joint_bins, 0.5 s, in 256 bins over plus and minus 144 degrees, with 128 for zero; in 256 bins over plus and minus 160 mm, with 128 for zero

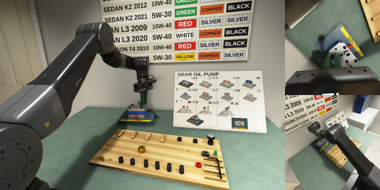R joints 1 70 32 0 78 119, 788 -82 97, 0 0 -100, -86 51 0, 9. Torso joints 529. Base. Camera -94 -308 410, 93 25 -28, 24 -97 -5

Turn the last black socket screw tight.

128 128 128 128 128 126 55 128 128 128 128
